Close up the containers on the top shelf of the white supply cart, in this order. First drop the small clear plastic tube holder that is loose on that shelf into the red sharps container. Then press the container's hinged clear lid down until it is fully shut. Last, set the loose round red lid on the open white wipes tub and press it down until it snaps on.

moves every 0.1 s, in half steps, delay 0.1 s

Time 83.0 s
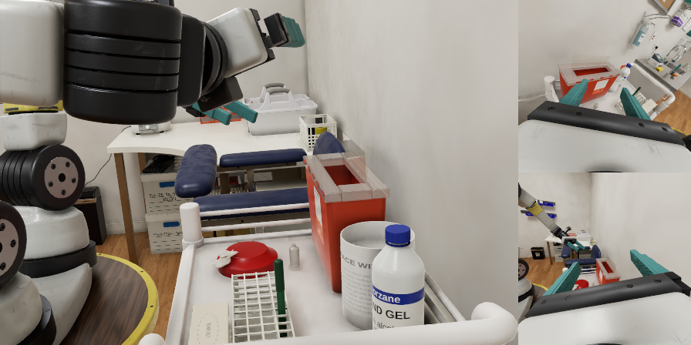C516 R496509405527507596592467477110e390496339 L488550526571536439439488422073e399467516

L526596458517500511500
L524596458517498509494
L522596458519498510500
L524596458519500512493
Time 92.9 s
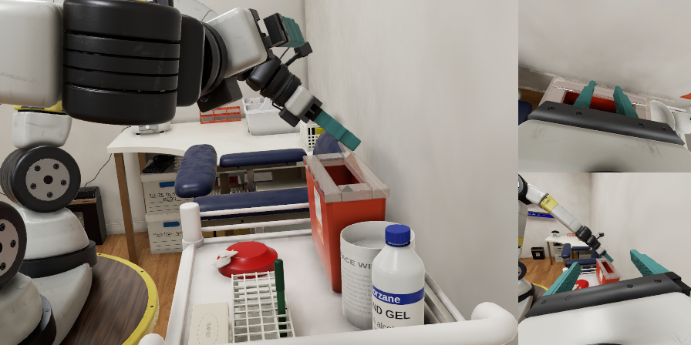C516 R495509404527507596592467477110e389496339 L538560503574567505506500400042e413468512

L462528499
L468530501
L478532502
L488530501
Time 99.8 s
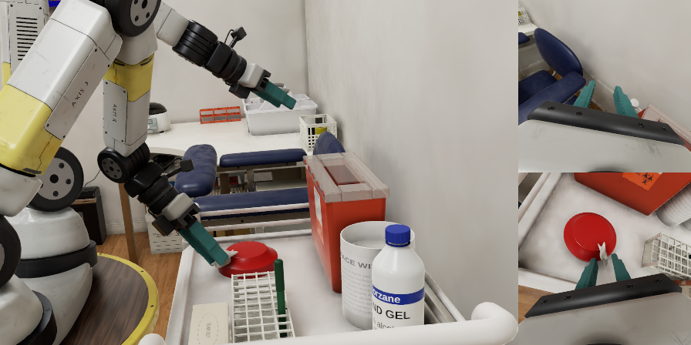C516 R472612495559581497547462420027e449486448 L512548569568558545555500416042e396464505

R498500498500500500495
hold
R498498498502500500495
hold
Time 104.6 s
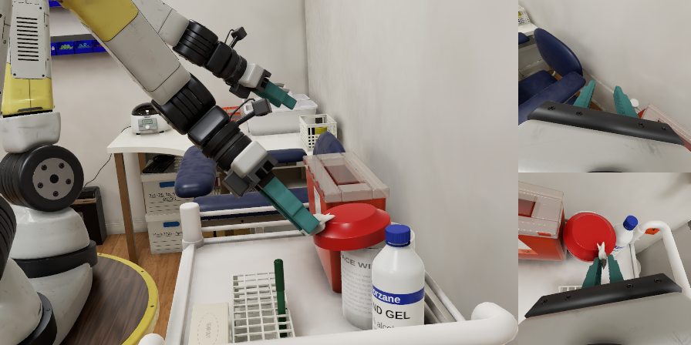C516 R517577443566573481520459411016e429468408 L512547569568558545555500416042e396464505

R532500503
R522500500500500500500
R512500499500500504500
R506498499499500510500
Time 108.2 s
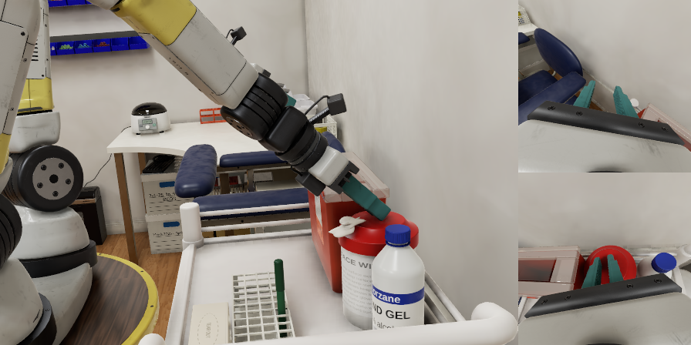C516 R543576453569570520527500404016e439473402 L512547569568558545555500416042e396464505

R496550496
R494552496
hold
hold
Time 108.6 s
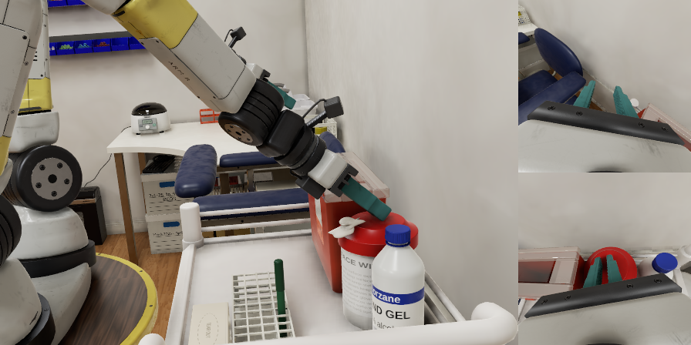C516 R543576453571567519527500404013e441474401 L512547569568558545555500416042e396465506

hold
hold
hold
R492560497
R492564497
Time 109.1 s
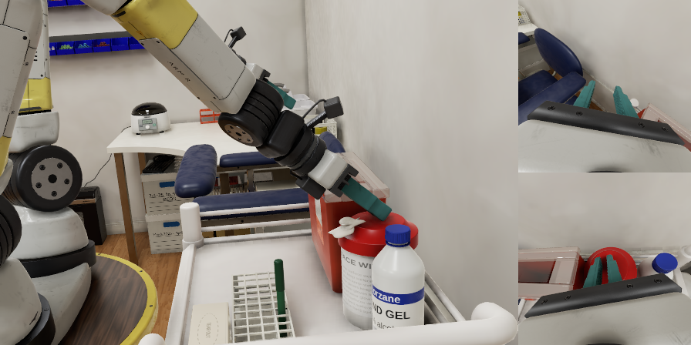C516 R543576453572567519527500404013e441474400 L512547569568558545555500416042e396464506

R492566495
hold
hold
R490550495
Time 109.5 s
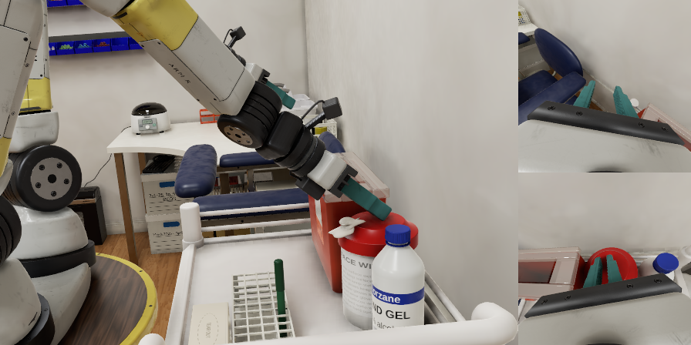C516 R543576454572566520527500404013e442474400 L512547569568558545555500416042e396464506

R488530495497500514503
R488496497
R484460499497500508518
R468428497500500500500
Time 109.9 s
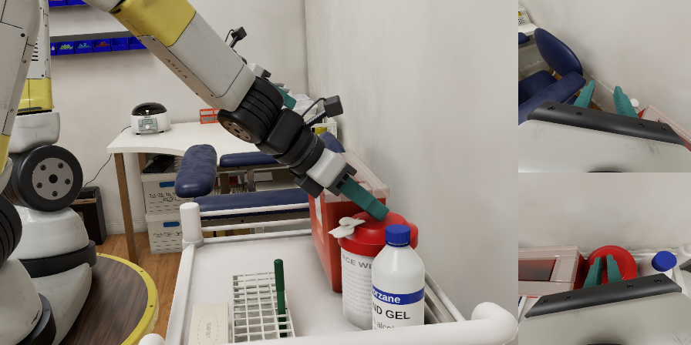C516 R542576453569570519527500404013e439473402 L512548569568558545555500416042e396464506

R445422489500500496531
R431430482501500492500
R427440482503500490520
R427446482503500490500
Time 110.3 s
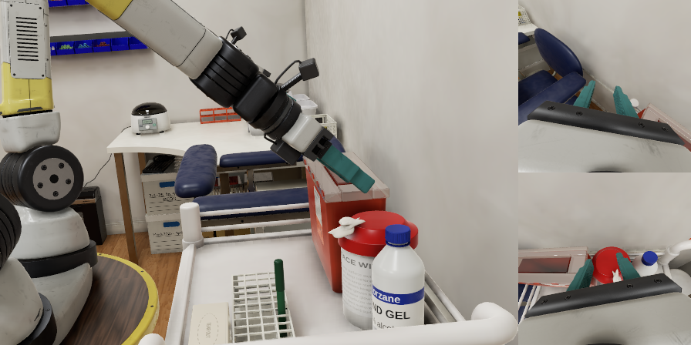C516 R532561451571567519527500404052e420466401 L512547569568558545555500416042e396464505

R431450482503500492507
R447462485502500494500
R467476491
R482488494500502498500
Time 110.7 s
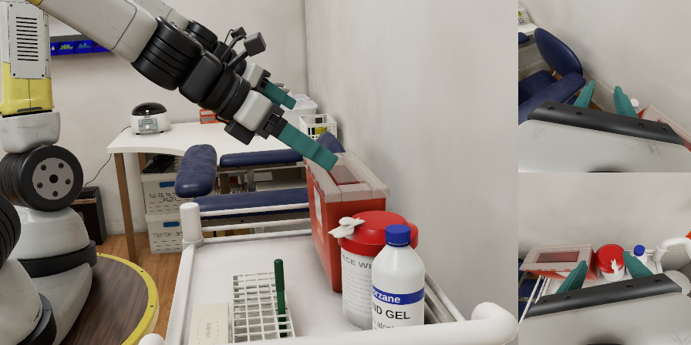C516 R518550448575562521527500404079e398464400 L512547569568558545555500416042e396464505

R490494497
hold
hold
hold
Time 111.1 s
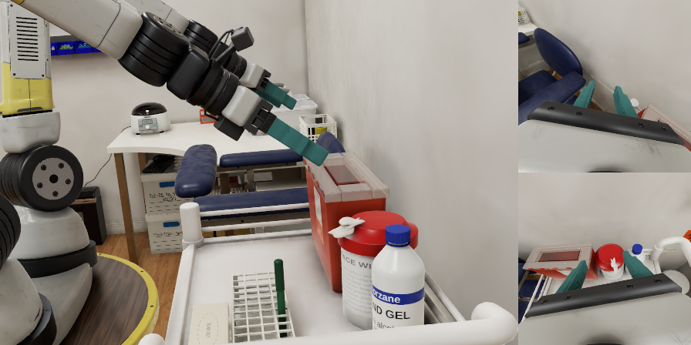C516 R516548447576561520526500403079e395464399 L512548569568558545555500416042e396464505

hold
hold
hold
hold
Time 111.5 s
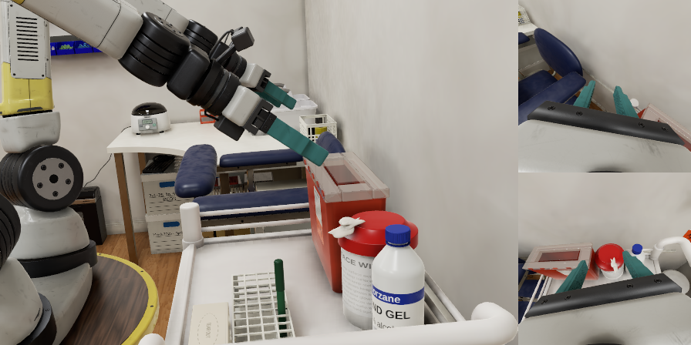C516 R516548447576562520526500403079e395464399 L512547569568558545555500416042e396464505

hold
hold
hold
hold
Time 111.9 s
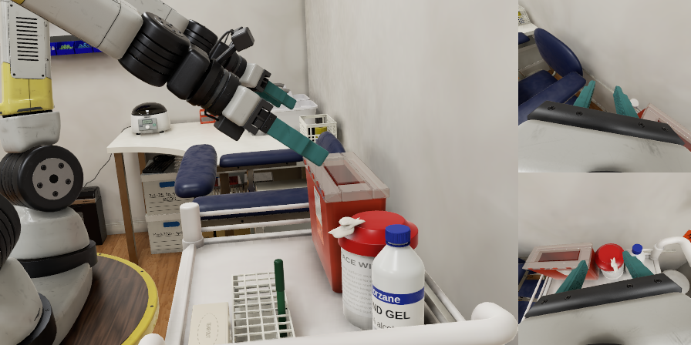C516 R516548447576562520526500403079e395464399 L512547569568558545555500416042e396464505

done
